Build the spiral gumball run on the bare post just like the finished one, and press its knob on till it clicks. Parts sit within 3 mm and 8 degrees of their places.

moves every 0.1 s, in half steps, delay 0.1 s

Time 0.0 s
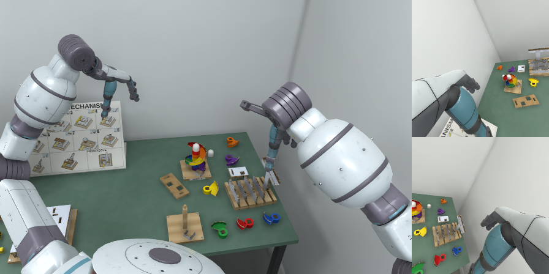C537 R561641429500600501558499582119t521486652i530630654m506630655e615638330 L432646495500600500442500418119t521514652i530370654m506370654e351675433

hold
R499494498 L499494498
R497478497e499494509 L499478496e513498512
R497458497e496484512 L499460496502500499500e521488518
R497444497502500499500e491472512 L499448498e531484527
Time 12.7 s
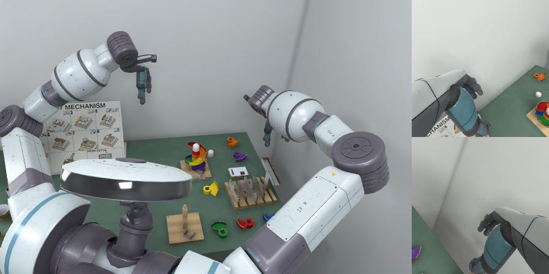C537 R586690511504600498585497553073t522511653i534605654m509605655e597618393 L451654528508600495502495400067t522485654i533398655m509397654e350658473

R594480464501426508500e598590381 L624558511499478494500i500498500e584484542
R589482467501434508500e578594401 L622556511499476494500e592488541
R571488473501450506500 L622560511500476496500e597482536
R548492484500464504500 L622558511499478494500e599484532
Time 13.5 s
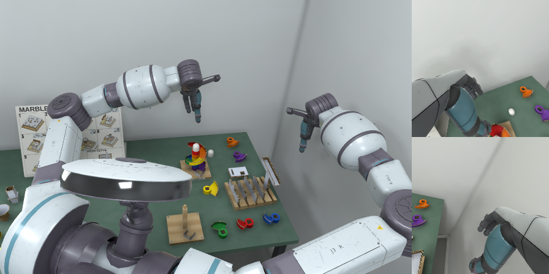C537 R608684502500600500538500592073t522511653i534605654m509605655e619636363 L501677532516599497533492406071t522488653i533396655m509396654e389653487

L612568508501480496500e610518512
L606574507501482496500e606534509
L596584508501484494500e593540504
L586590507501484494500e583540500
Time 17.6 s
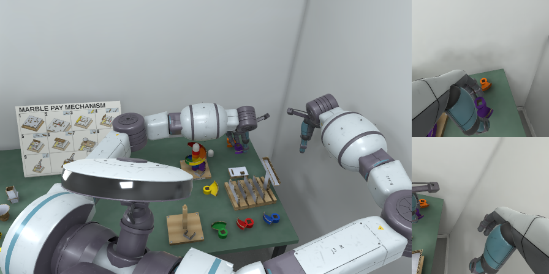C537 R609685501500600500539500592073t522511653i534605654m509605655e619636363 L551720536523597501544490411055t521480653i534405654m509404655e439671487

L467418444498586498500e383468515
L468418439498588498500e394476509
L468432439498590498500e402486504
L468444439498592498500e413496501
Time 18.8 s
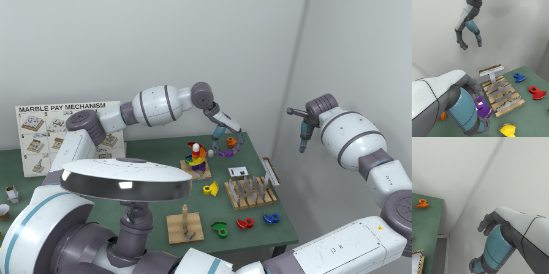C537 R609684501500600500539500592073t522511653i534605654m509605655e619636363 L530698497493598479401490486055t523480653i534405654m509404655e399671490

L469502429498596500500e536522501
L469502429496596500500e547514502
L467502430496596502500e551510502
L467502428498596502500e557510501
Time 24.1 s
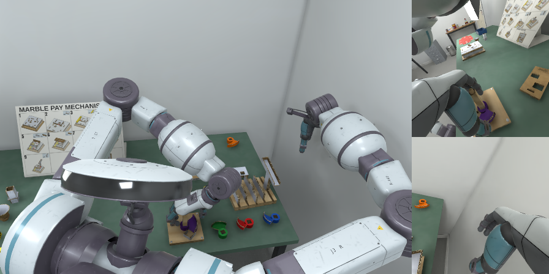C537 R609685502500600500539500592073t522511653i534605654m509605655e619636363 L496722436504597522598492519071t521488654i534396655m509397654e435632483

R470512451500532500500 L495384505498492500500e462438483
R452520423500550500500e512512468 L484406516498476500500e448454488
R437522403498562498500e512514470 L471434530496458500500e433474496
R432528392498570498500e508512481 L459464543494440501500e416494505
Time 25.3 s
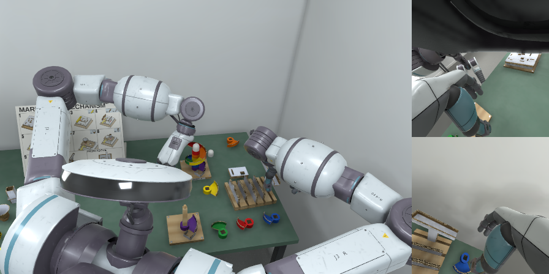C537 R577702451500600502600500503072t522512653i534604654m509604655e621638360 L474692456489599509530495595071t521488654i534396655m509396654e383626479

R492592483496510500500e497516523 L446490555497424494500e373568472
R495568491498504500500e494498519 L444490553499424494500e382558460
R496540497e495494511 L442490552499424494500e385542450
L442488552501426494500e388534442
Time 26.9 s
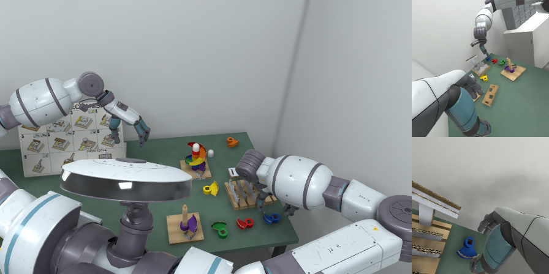C537 R574723446499600500600501494072t522512653i534604654m509604655e620642365 L436684492500600500400500505071t521488654i534396655m509396654e316656442

hold
R500500500
R501512508500502500500
R502530516
R501546520
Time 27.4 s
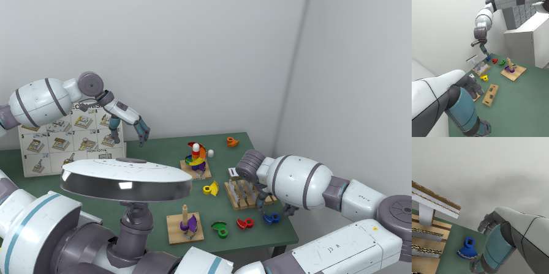C537 R574723447499600500600501493072t522512653i534604654m509604655e620642366 L436684492500600500400500505071t521488654i534396655m509396654e316656442

R500552518t500501500i500498500m500499500 L502502502
R501548512t500505500i500495500m500495500
R500538504t500508500i500492500m500492500
R500522500t500511500i500490500m500490500
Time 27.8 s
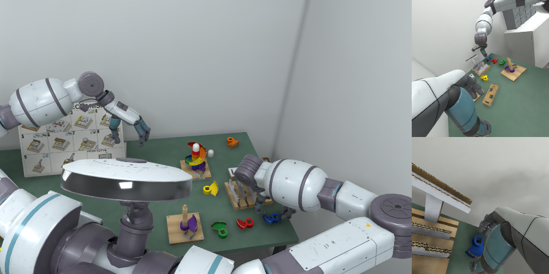C537 R575733450499600500600501493069t522513653i534602654m509602655e620647370 L437685493500600500400500505071t521488654i534396655m509396654e316656443

R500510500t500511500i500490500m500494500
Rt500501500i499500500m500499499
R500502500t500506499i499499500m500498499
Rt501510499i499497500m500496499
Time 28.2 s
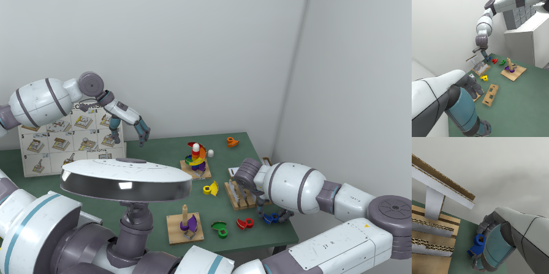C537 R575736450499600500600501493057t521519653i534596655m509596655e620648371 L437684492500600500400500505071t521488654i534396655m509396654e316656443

R500496500e496490502 L500500500
R500482500t501512499i500493499m500493499
R500462500m500492499
R500444500
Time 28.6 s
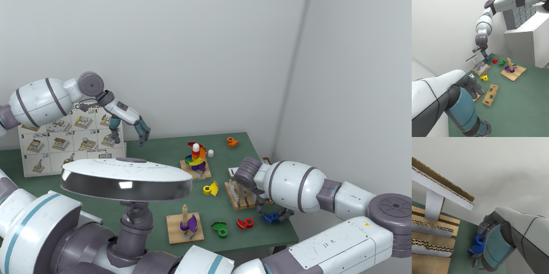C537 R575734450499600500600501493054t522521653i534595655m509596655e619647371 L437684493500600500400500505071t521488654i534396655m509396654e316656442

R500442500
R500464500
hold
hold
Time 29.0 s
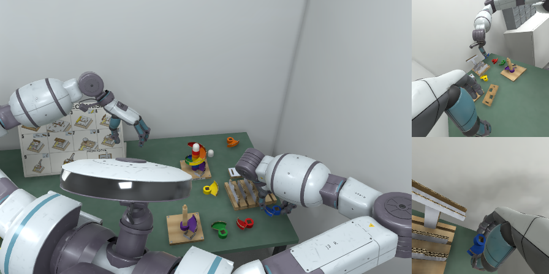C537 R575724450499600500600501493054t522520653i534595654m509595655e619643368 L436684492500600500400500505071t521488654i534396655m509396654e316656442

hold
R488486498500506500500
R471466496500516500500
R449440494500526500500e471448540
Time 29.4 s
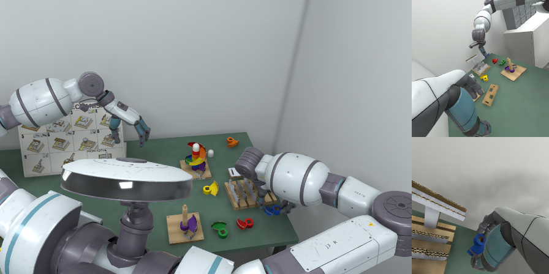C537 R573723450499600500599501490054t522520653i534595654m509595655e619643369 L437684492500600500400500505071t521488654i534396655m509396654e316656442

R435422494498536500500e454418552
R421412494498542498500e447420561
R412418491498548498500e439420562
R402432488498554500500e428420568
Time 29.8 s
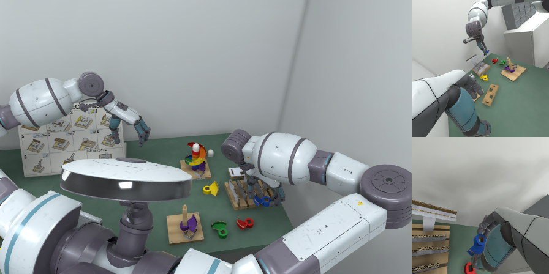C537 R559708449499600501594501465054t522520653i534595654m509595655e612630378 L436684492500600500400500505071t521488654i534396655m509396654e316656443

R392446487498562500500e428430568
R379468487498566500500e427454576
R373486488498568500500e429472575
R371498488498570500500
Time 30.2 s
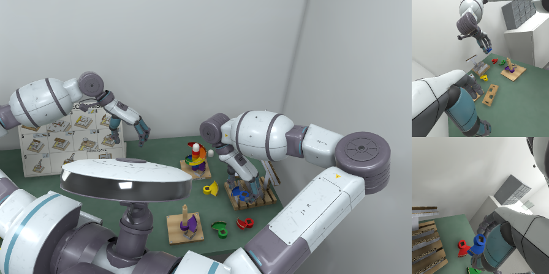C537 R537699446500600501571501429054t522520653i534595654m509595655e598617391 L437684492500600500400500505071t521488654i534396655m509396654e316656443

R371502486498572500500e446502565
R373502484498572502500e449504557
R375504483498570502500e455498544
R387504486498562502500e460494533
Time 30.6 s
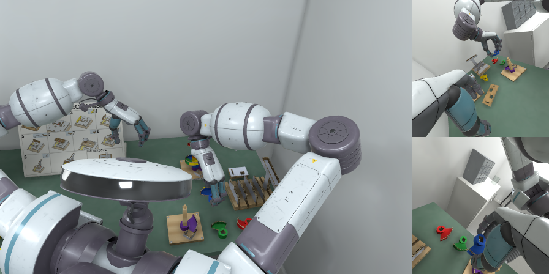C537 R512699443501600501529501404054t522520653i534595654m509595655e586615405 L437685493500600500400500505071t521488654i534396655m509396654e316656442

R402502490500554502500e477512529
R429502493500540502500e497530523
R453502496500526504500e504530516
R477502497499514504500
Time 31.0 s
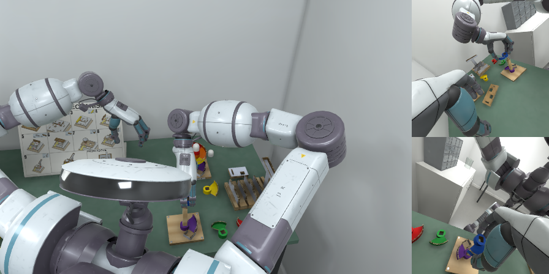C537 R494700441502600501496501400054t522520653i534595654m509595655e579616411 L436684492500600500400500505071t521488654i534396655m509396654e316656442

hold
hold
hold
hold
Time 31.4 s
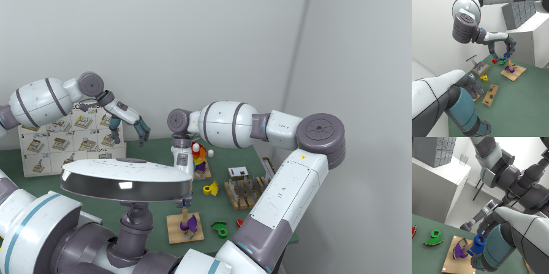C537 R492700441500600500492500400054t522520653i534595654m509595655e580618412 L437684492500600500400500505071t521488654i534396655m509396654e316656442

R500512500502500504500
R502524498503498508500
R502532498
R502532500
R500530502
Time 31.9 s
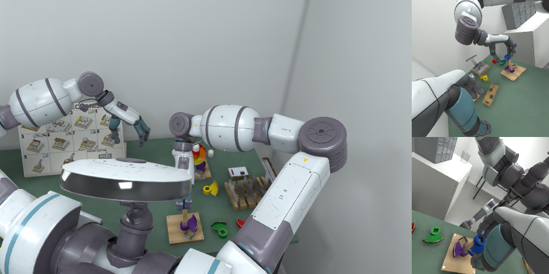C537 R492704440497600502493501400054t522520653i534595654m509595655e582621412 L437684492500600500400500505071t521488654i534396655m509396654e316656442

R500532500
R500546500500498500500e498520512
R500564500500496500500e492526519
R500574500
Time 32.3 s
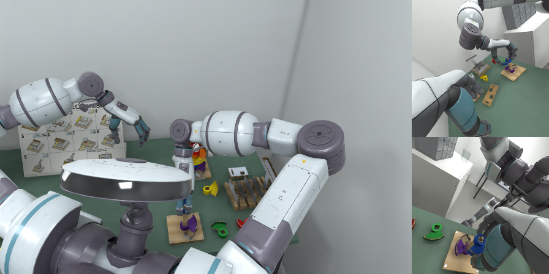C537 R492711440497600502493501400054t522520653i534595654m509595655e582625414 L437684492500600500400500505071t521488654i534396655m509396654e316656442

R500574500
R500564500
R500548500
R500526500502508500500
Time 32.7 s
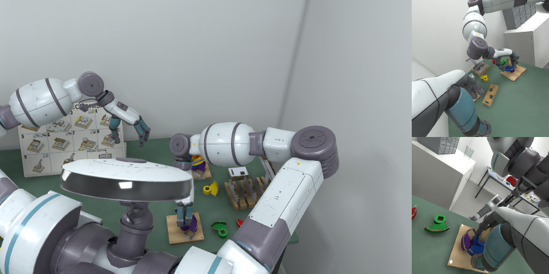C537 R492726440497600501495501400054t522520653i534595654m509595655e581632418 L437685493500600500400500505071t521488654i534396655m509396654e316656442

R500508500502514500500t500509499i499496500m500495499
R502500500500512500500t500503500i500499500m500498500
R502502500500506500500t500499500i500501500m500501500
hold
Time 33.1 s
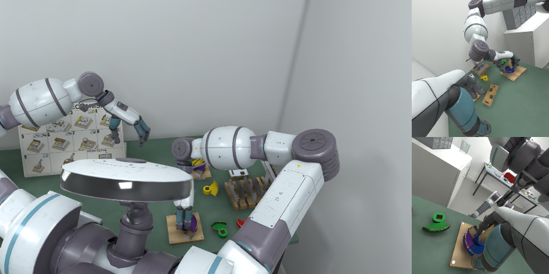C537 R492729440497600502488502401055t521520653i534595655m509595655e582634418 L437684492500600500400500505071t521488654i534396655m509396654e316656442

Rt501499500i500501500m500501500
R500500500i500501500m500501500
Rt500497500i500503500m500503500
Rt500494500i500507500m500508500
Rt500493500i499506500
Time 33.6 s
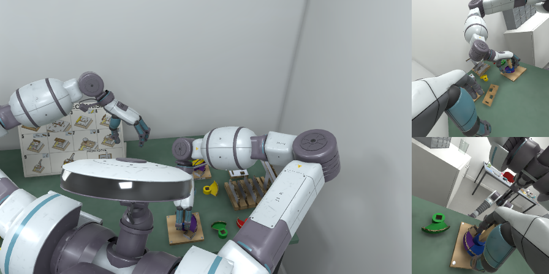C537 R492729440497600502487502401061t522517653i535598654m509598655e583634417 L437684492500600500400500505071t521488654i534396655m509396654e316656442

Rt500496500m500504500
R500492500t500499500
R500474500t500501500e501480492
R500448500e502468486
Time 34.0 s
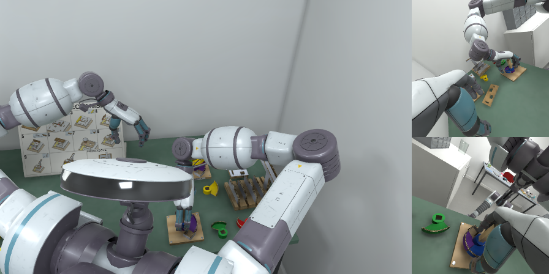C537 R492728440497600502487502401071t521512653i534603654m509604655e583634417 L437684493500600500400500505071t521488654i534396655m509396654e316656442

R500416500e503454477
R502394500e504446471
R504386500500498500500e502444469
R516398498500492500500e506454469
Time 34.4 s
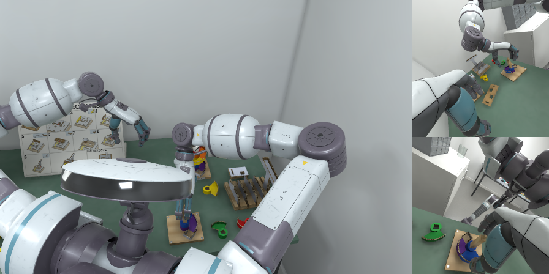C537 R492710440497600502487502401071t522513653i534603654m509604655e583626413 L437684492500600500400500505071t521488654i534396655m509396654e316656442

R539428491500480500500e514468468
R565462486500466498500e526486466
R592496478502452498500e538504463
R604528477501446496500e546520464
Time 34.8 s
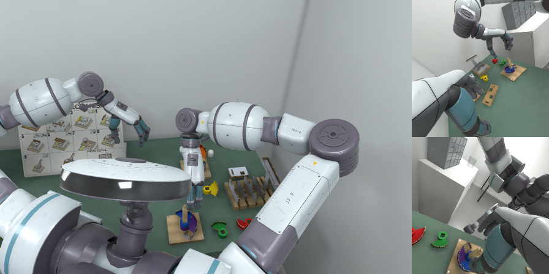C537 R501697438497600503504503400071t522513653i534603654m509604655e586618406 L436685492500600500400500505071t521488654i534396655m509396654e316656442

R596560478501452496500e545536472
R574584481501462496500e536546485
R549594488502474498500e524550499
R529586492500484498500e513546508
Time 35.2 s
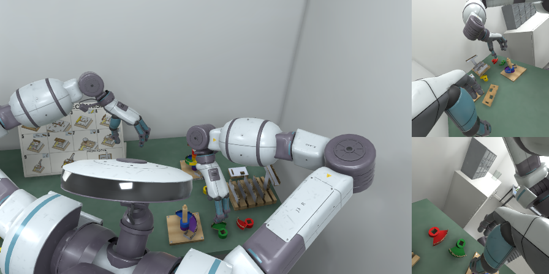C537 R519710434497600504534505406070t522513653i534603654m509604655e596625400 L437684492500600500400500505071t521488654i534396655m509396654e316656442

R516566496500492498500e505536511
R508544497500496498500e503520508
hold
R500506498
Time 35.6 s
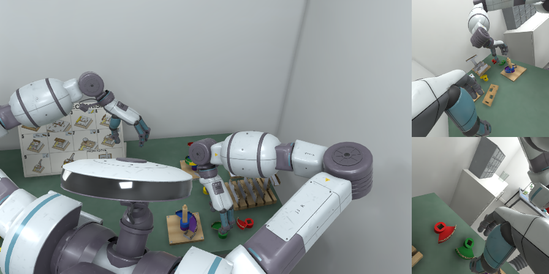C537 R522722434498600504540504408070t522513653i534603654m509604655e598632401 L437684493500600500400500505071t521488654i534396655m509396654e316656442

hold
hold
R506518503
R513538506500498500500
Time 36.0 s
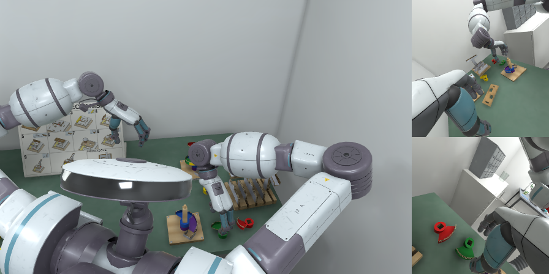C537 R522722433498600504540504408070t522513653i534603654m509604655e598632402 L437684492500600500400500505071t521488654i534396655m509396654e316656442

R515554508
R513556506t500501500i500498500m500498500
R506548503t500505500i500495500m500494500
R502536502t500508500i500491500m500491500
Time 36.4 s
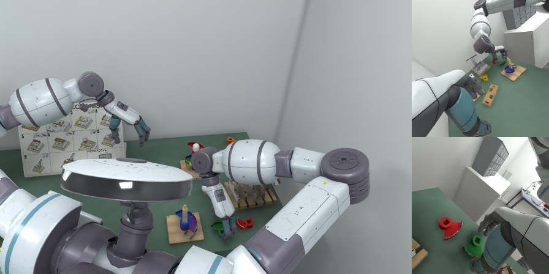C537 R525732435498600503540504409069t522513653i533602654m509603655e599638403 L437685493500600500400500505071t521488654i534396655m509396654e316656442

R500520502t500511500i500490500m500490500
R500508500t500510500i500495500m500494500e498500502
Rt500501499i499500500m500499499e498494500
Rt500505499i500498500m500498499
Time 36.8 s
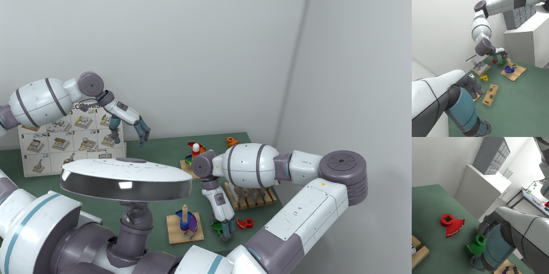C537 R525736435498600504540504409056t521519654i534596655m509595655e599641404 L437684492500600500400500505071t521488654i534396655m509396654e316656442

Rt501510498i500496499m500495498
R500492500t501511499i500495499
R500478500t501512499i499493499m500493499
R500458500t500512499
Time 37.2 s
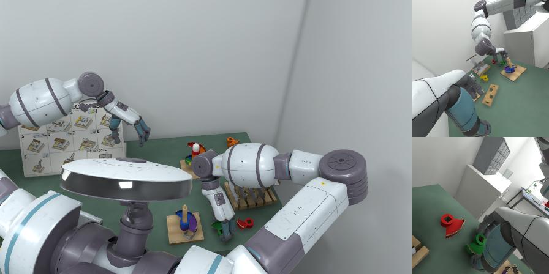C537 R525735435498600504540504409055t522520653i534595654m509595654e598640404 L437685493500600500400500505071t521488654i534396655m509396654e316656442

R500440500
R500446500
R500470500
hold
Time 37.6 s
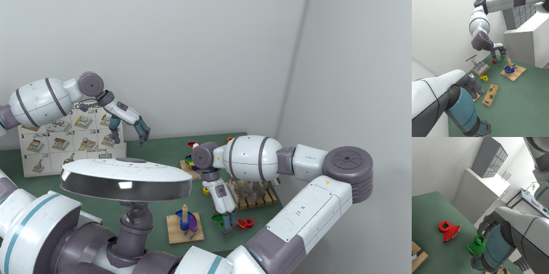C537 R525725435498600504540504409055t522519653i534595654m509594655e599636401 L437684492500600500400500505071t521488654i534396655m509396654e316656442

hold
hold
hold
R496478500500496500500e494482499
R492452501500490500500e491466495
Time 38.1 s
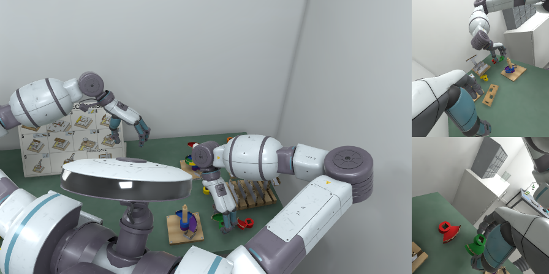C537 R525725435498600504540504409055t522519653i534595654m509594655e599635401 L437684493500600500400500505071t521488654i534396655m509396654e316656442

R482418500500482500500e483446494
R472400502500472500500e476442499
R456400502500454500500e458442515
R440420502500436500500e447452531
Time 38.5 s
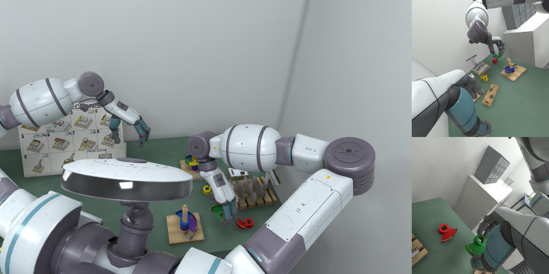C537 R522710435497600504551504414055t522519653i534595654m509594655e596626400 L437684492500600500400500505071t521488654i534396655m509396654e316656443

R426454503500420500500e437466546
R418482504500412500500e434480555
R416500503498410500500e428478553
R416502503500410500500e426460539
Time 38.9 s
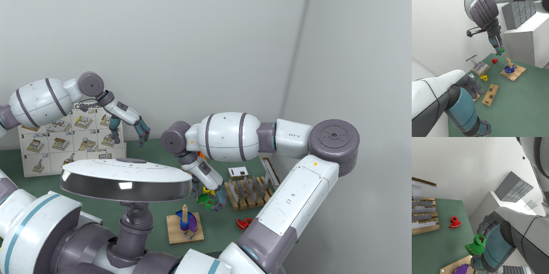C537 R508699436496600502587504451055t522519653i534595654m509594655e584619408 L436685492500600500400500505071t521488654i534396655m509396654e316656443

R424504502500418502500e437464528
R434504502500430502500e455482524
R454504502500448502500
R470504502500466502500
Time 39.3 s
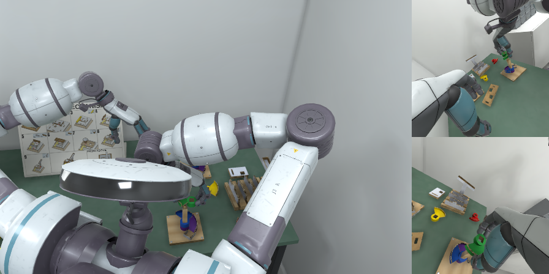C537 R492700436496600499600504506055t522519653i534595654m509594655e571613415 L436684492500600500400500505071t521488654i534396655m509396654e316656442

R486502502500482502500
hold
hold
R500500500
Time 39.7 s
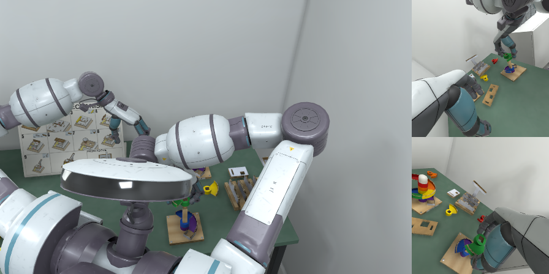C537 R488700436496600498597504522055t522519653i534595654m509594655e569613417 L437685493500600500400500505071t521488654i534396655m509396654e316656442

hold
R500506498
R500516496502502498500
R500524496501502496500
